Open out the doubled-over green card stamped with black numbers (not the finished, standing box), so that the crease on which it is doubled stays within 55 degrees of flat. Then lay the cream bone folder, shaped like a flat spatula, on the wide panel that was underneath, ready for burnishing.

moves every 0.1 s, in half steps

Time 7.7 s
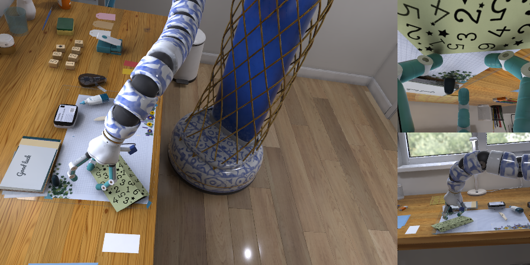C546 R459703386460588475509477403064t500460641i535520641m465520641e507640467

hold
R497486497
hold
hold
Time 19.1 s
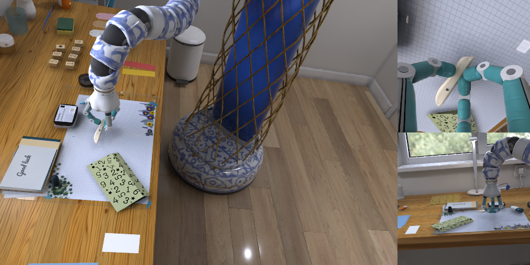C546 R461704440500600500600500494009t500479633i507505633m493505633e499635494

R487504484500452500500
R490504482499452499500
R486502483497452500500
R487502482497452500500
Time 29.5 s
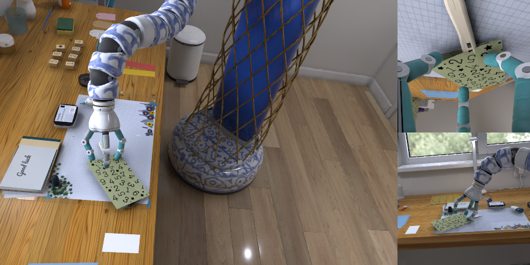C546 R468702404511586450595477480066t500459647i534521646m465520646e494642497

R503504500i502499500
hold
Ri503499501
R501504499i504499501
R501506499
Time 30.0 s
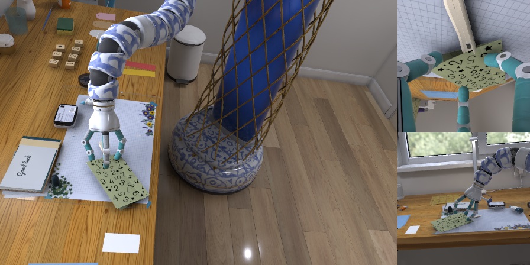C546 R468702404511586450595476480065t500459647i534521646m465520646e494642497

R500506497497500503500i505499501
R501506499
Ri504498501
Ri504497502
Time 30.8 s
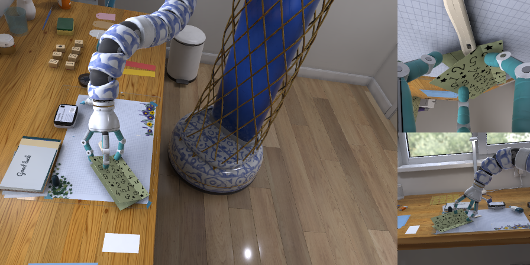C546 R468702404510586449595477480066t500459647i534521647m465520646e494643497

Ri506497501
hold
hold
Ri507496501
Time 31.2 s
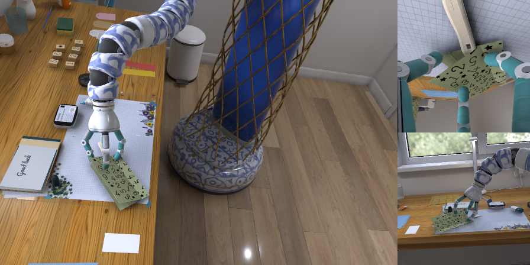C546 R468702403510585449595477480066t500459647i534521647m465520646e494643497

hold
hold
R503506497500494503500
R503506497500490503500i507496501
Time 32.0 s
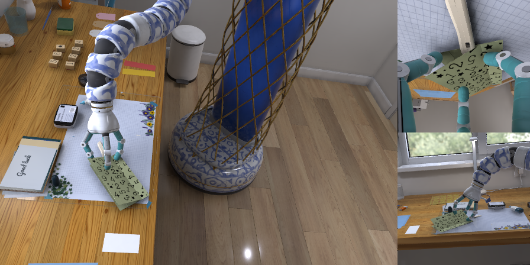C546 R469702403514586451596477487065t500459647i535520646m465520646e489640497

R504504499496488507500
R506502500491492511500i508497501
R507500501489494517500
R508498503486496520500
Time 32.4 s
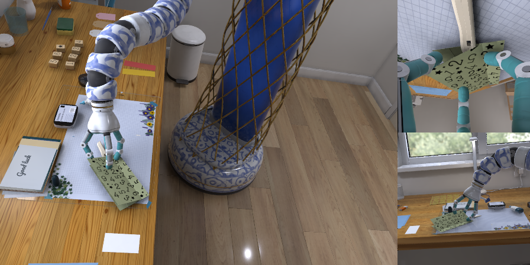C546 R469702402513585449598481493066t500459647i535520646m465520646e491641497

R508498503484496524500
R510496504481496527500i508498501
R511496506481494530500t500501500
R510498507483496528500
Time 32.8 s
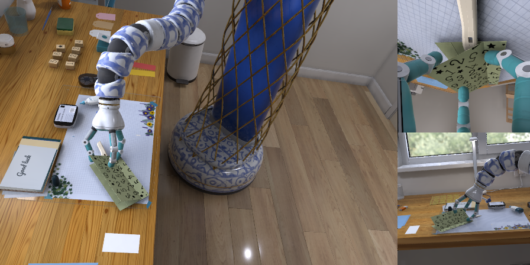C546 R470700403505581441600492497067t500459647i537519647m465520646e504646499

R508500506487496521500i506499501
hold
Ri507500502
R501502501499500504500
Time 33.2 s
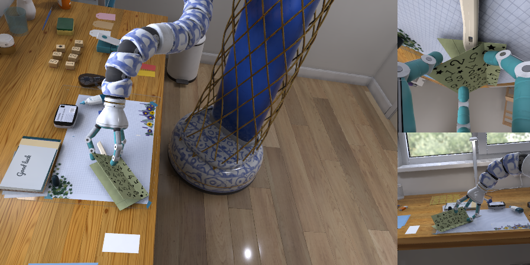C546 R470700403499578437600500499066t500459647i536519647m465520646e512649500

Re507520499
Ri507501501
hold
R501504499
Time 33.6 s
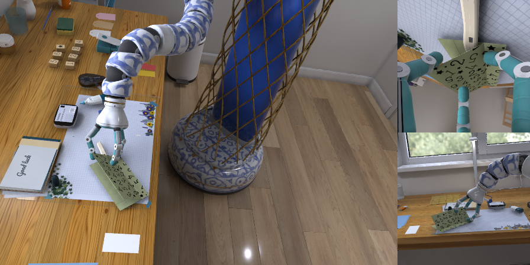C546 R470700403498578437600501499065t500459647i535520647m465520646e513651500

hold
hold
hold
Rt500514500m485509500
Rt500518500m483510501
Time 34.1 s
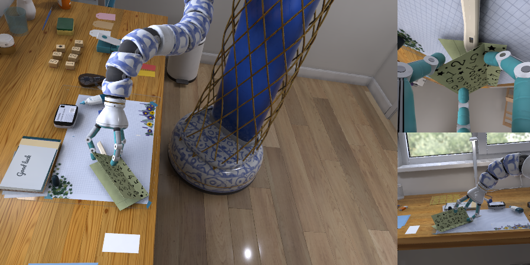C546 R470700403498578437600501499066t500467647i535520647m457524647e513651500

Rt500518500m480512499
Rt500518499m480512497
Rt500519497m480512495
Rt500513497m480511493
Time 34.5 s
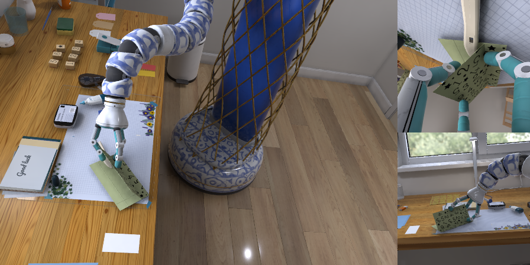C546 R470700403498578437600501499069t500490645i535520647m433539644e513651500

Rt500497499m481511491
Rt500488502m485508493
Rt500487502m489506494
Rt500492501m492505495
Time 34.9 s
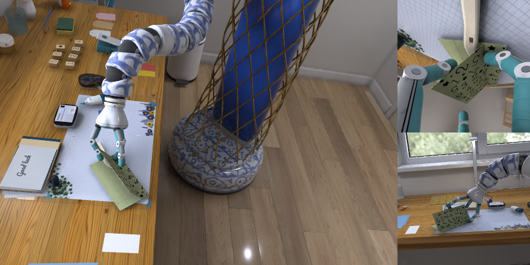C546 R470700403498578437600501499090t500480646i535520647m414549635e513651500

Rm493504495
Rm494504496
Rm494503496
Rm494503496
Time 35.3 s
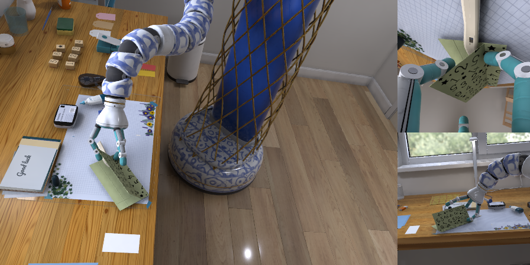C546 R470700403498578437600501499097t500478646i535520647m407553631e513651500

Rm495503495
Rt500513501m496502497
Rt500523492
Rt500528484
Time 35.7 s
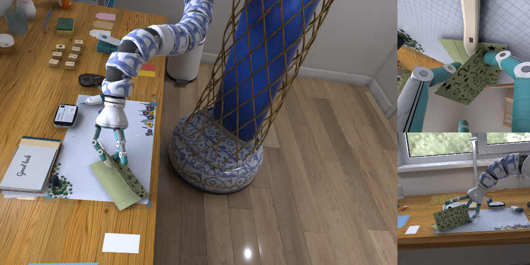C546 R470700403498578437600501499089t500495642i535520647m402556627e513651500

Rt500527480
Rt500522482
Rt500518485
Rt500515488
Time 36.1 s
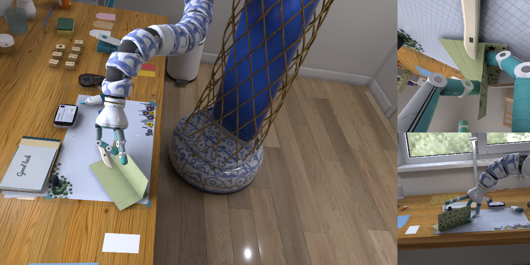C546 R470700403498578437600501499101t500522622i535521647m402556627e513651500

Rt500511494
Rt500504501i508500501
Rt500494506
Rt500487504
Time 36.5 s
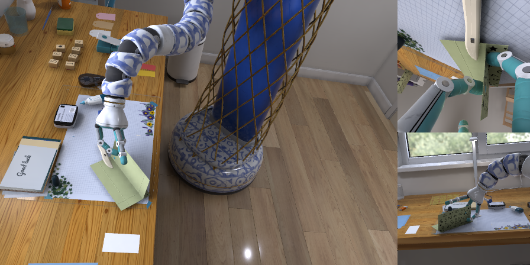C546 R470700403499578437600501499102t500523625i535522647m402556627e512651500

Rt500488506
Rt500488506
Rt500495500
Rt500504494
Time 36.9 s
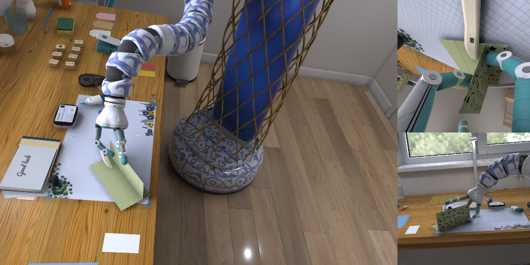C546 R470700403498577437600501499094t500511629i535522647m402556627e513651500

Rt500508493
R504502499
R504500499t500505497
R506496500t500505498
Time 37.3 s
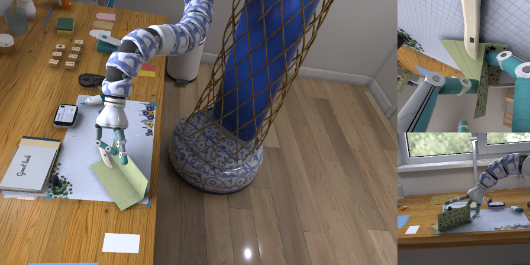C546 R470700403498577437600501499100t500519623i536521647m402556627e513651500

R507492501t500504501
R506488509
R501484518t500498503
R493480530t500497500
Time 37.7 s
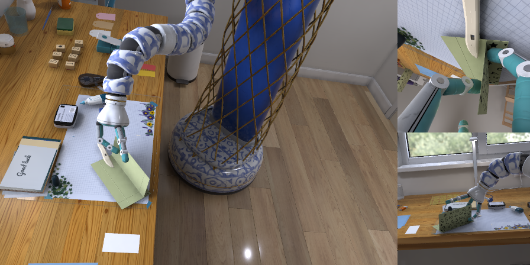C546 R470698405498577437600502499104t500521625i541521648m402556627e514651500

R479480538t500498499
R467482538501504496500t500499498
R457486528506512486500
R449484519511522477500
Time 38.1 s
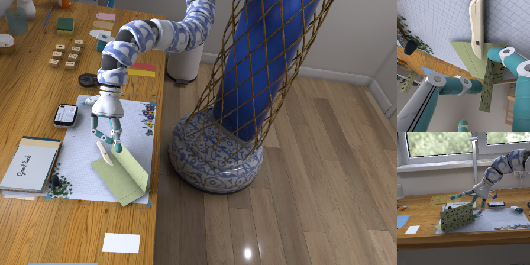C546 R465695410499578438600498495104t500519623i542521648m402556627e513650501

R445486512514528472500
R453488510513526473500
R467490507
hold
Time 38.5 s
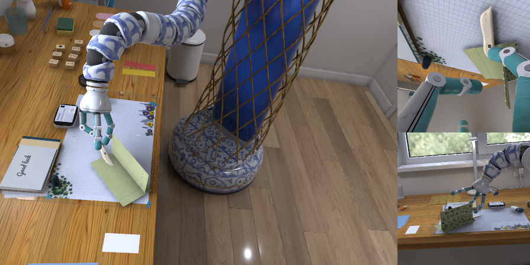C546 R458694412501582443597486482103t500519623i543521648m402556627e502645500

hold
hold
hold
Rt500484517i482493499m507496507
Rt500474520i484494500m517491514
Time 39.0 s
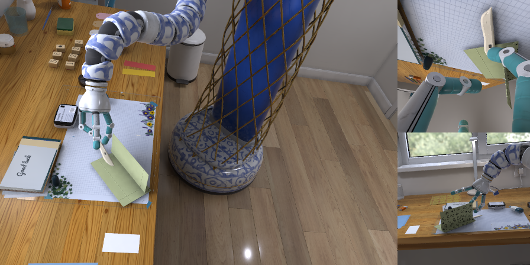C546 R457694412502582443597485482098t500515628i539520648m403555628e501645501

Rt500477515i484494499m518490514
Rt500479508i489495499m519489513
Rt500481505m520489510
Rm520488509
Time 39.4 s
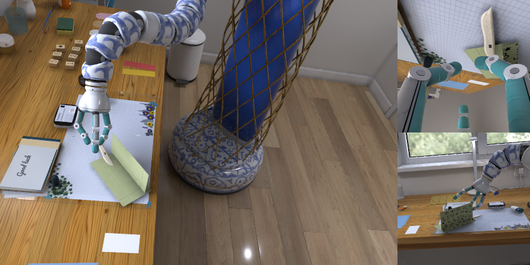C546 R457694412502582443597485482067t500485646i522513647m427542645e500645501

Rm521488507
Rm521488505
Rm521488503
Rm521488501
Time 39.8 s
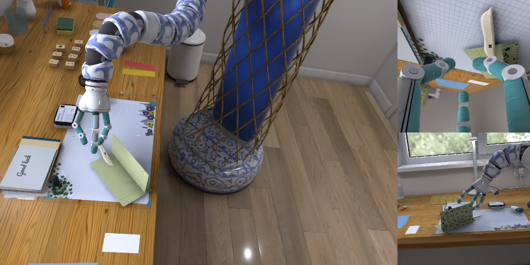C546 R457694412502582443597485482051t500478647i520512647m452527653e501645501

Rm520489499
Rm515491498
Rm510494497
Rm507496497
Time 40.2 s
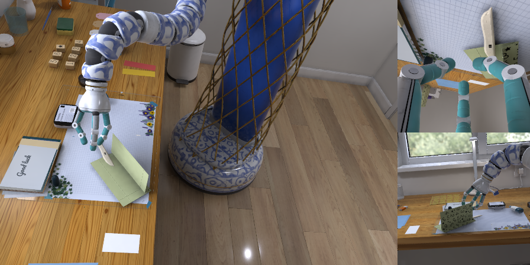C546 R457694412502582443597485482035t500478647i520512647m473516651e501645501

Rm506497496
R501496501m505497496e497498500
Re497504500
Re497508497
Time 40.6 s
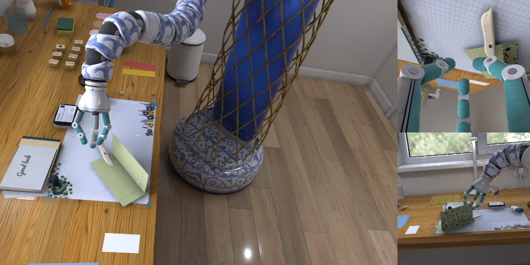C546 R457694412502582443597485482030t500478647i520512647m480512647e501645501

Re499514493
Re500518492
Re497518494
R503496500e497520491
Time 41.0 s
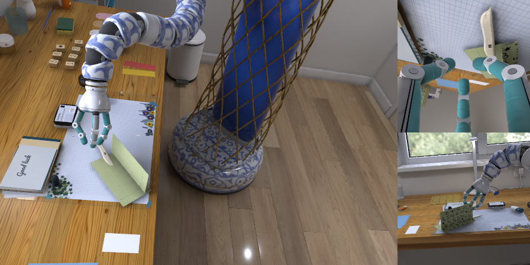C546 R457693412502582443597485482030t500478647i520512647m480512646e501647500

Re496524490
Re496526490
R501498499e496522490
Re496518493
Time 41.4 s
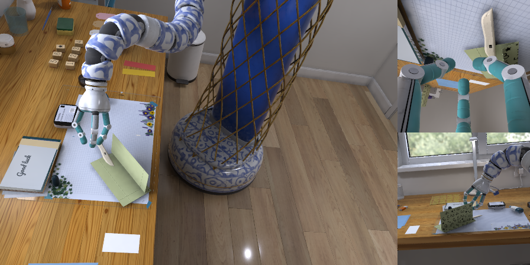C546 R457693412502582443597485481030t500478647i520512647m480512646e501651498

Re497512494
hold
hold
hold
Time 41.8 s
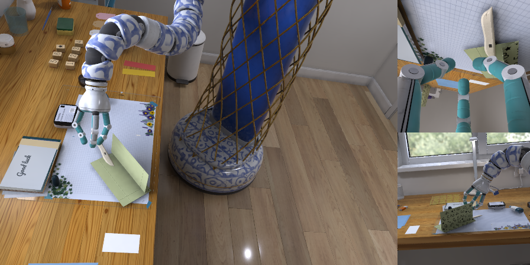C546 R457693412502582443597485482030t500478647i520512647m480511646e501653498

hold
hold
R503500494506492494500t500505500i495497500m504498500
R503500489511484489500
R503502486516478485500t500505500i495497500m504498500
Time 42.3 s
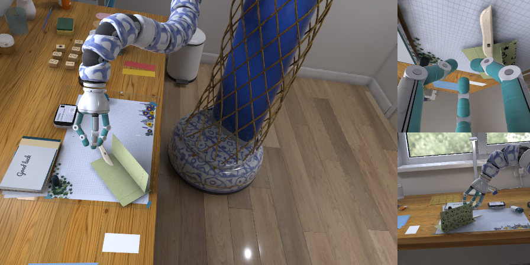C546 R458694410507584446597483486022t500482647i516509647m483510646e497651498

R499504487514478483500t500504500i496498500m504498500
R500504489513478485500t500502499i497498499m502499499e383460503
R500506492511478486500t500501500i498499500m501499500e390462499
R500506489510476487500t500504498i495497497m504497498
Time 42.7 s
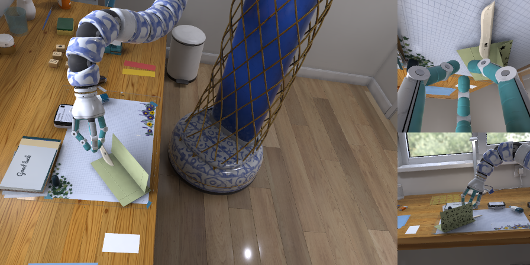C546 R459695408520587455597476496015t500485646i513507646m486508646e479645497

R502504487509476489500t500509496i489494494m510494495e404450488
R502508487509476489500t500499501i501501501m500500501e412448480
R503504483504474490500t500496502m498502502e424448471
R504508476501466493500i506503503e435444460
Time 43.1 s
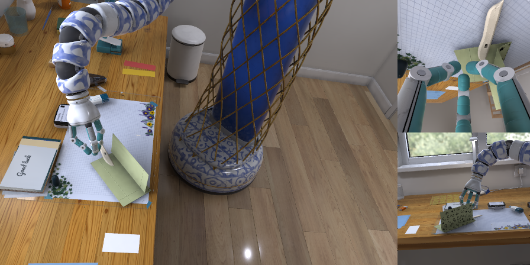C546 R459697406531587462595470509012t500486646i511507646m488507646e465637495

R510506468497466497500e452440452
R523504452496474501500e482444442
R541504442
R556504434
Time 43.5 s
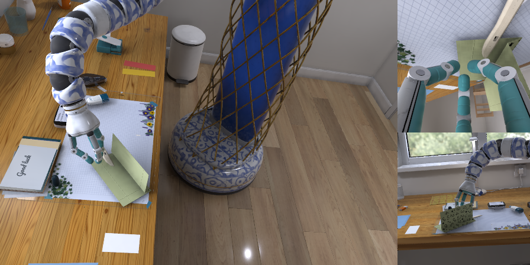C546 R463699399537586466593469522014t500485647i513507647m488508646e460628486

R554504438
R540502458500500500500
hold
hold
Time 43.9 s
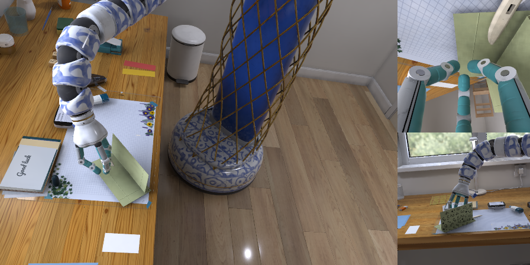C546 R469699392537586466592469523014t500485647i513507647m488508646e465624478

hold
hold
hold
hold
R516504507504500496500
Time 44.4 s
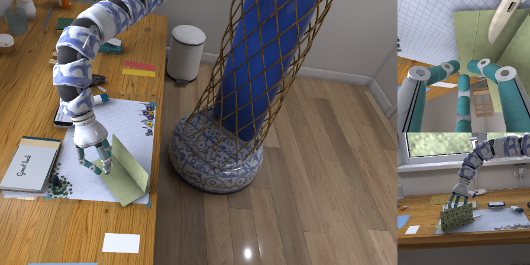C546 R469699392537586466592469523014t500485647i513507647m488508646e465624478

R530510513507500493500
R535516519507500493500e503504500
R534518520e503508509
R524518519e500510511
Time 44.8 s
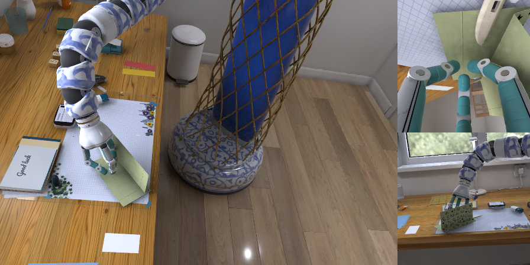C546 R473701394540586468591466522014t500485647i513507647m488508646e465624479

R517518514e501512510
R511516509
R506514506
hold
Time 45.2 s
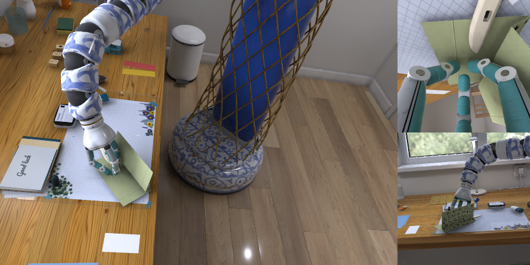C546 R475704396540586468591466521013t500486646i513507647m488508646e466626480

hold
R504504501
Rt500497501
Rt500497502
Rt500496502
hold
Rt500487502i506504500m493503500
